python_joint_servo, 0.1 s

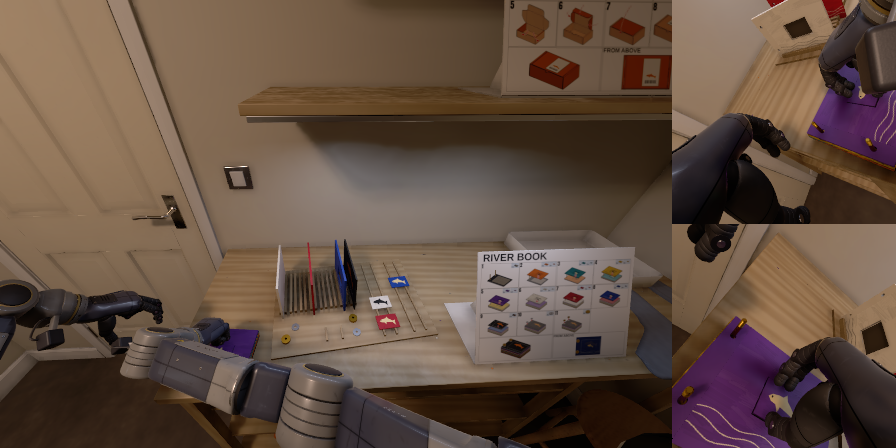R joints -55 67 -35 19 -4 -77 81, 473 275 44, -2 -3 -100, 99 -16 -2, 29, tips 15 26 124, 23 69 125, 7 72 126, -10 43 56, -22 41 51. L joints 72 62 -63 67 85 -81 -59, 504 439 117, 0 -1 -100, -72 69 -1, 63, tips 15 -8 124, 23 -86 126, 7 -86 125, -10 -40 66, -21 -39 59. Torso joints 606. Base. Camera 121 -6 665, 82 -9 -57, -11 -99 0
right.servo_j([-0.954, 1.171, -0.606, 0.332, -0.072, -1.336, 1.406])
right.gripper.move(0.029)
right.move_thumb(0.015, 0.026, 0.124)
right.move_index(0.023, 0.069, 0.125)
right.move_middle(0.007, 0.072, 0.126)
right.move_ring(-0.010, 0.043, 0.056)
right.move_little(-0.022, 0.041, 0.051)
left.servo_j([1.261, 1.082, -1.100, 1.174, 1.483, -1.412, -1.021])
left.gripper.move(0.063)
left.move_thumb(0.015, -0.008, 0.124)
left.move_index(0.023, -0.086, 0.126)
left.move_middle(0.007, -0.086, 0.125)
left.move_ring(-0.010, -0.040, 0.066)
left.move_little(-0.021, -0.039, 0.059)
torso.move(0.606)
base.move(0.000, 0.000, 0.000)

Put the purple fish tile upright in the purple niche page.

right.servo_j([-0.952, 1.169, -0.606, 0.336, -0.073, -1.337, 1.407])
right.gripper.move(0.035)
right.move_thumb(0.015, 0.020, 0.124)
right.move_index(0.024, 0.074, 0.125)
right.move_middle(0.007, 0.075, 0.125)
right.move_ring(-0.010, 0.041, 0.061)
right.move_little(-0.021, 0.039, 0.056)
left.gripper.move(0.064)
left.move_middle(0.007, -0.086, 0.126)
